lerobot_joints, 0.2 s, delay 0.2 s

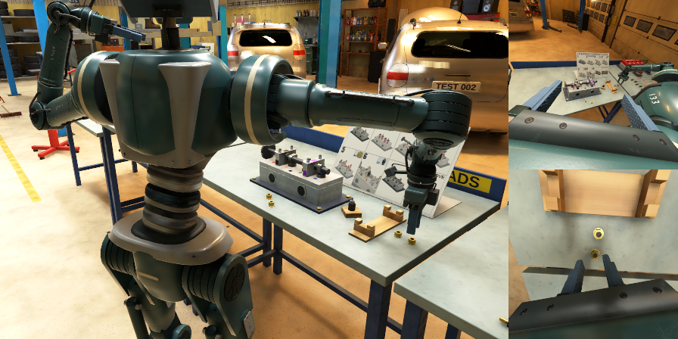R joints 58 90 -86 97 -94 62 -72, 334 -518 54, 0 1 -100, 99 -16 0, 34. L joints 16 66 61 132 -48 88 7, 239 270 531, 55 -77 -31, -81 -58 0, 110. Torso joints 488. Base. Camera -661 -530 554, 84 41 -35, 43 -90 -1
{"right_j1.pos": 57.9, "right_j2.pos": 89.6, "right_j3.pos": -85.9, "right_j4.pos": 97.2, "right_j5.pos": -93.5, "right_j6.pos": 62.4, "right_j7.pos": -72.2, "right_grip.pos": 31, "left_j1.pos": 16.4, "left_j2.pos": 66.2, "left_j3.pos": 61.2, "left_j4.pos": 132.5, "left_j5.pos": -47.6, "left_j6.pos": 87.8, "left_j7.pos": 7.4, "left_grip.pos": 100, "t1.pos": 488.2, "forward.pos": 0.0, "left.pos": 0.0, "turn_left.pos": 0.0}

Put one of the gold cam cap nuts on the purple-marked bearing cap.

{"right_j1.pos": 55.7, "right_j2.pos": 86.8, "right_j3.pos": -87.2, "right_j4.pos": 94.0, "right_j5.pos": -94.0, "right_j6.pos": 58.9, "right_j7.pos": -72.3, "right_grip.pos": 31, "left_j1.pos": 16.4, "left_j2.pos": 66.1, "left_j3.pos": 61.2, "left_j4.pos": 132.5, "left_j5.pos": -47.5, "left_j6.pos": 87.8, "left_j7.pos": 7.4, "left_grip.pos": 100, "t1.pos": 488.2, "forward.pos": 0.0, "left.pos": 0.0, "turn_left.pos": 0.0}
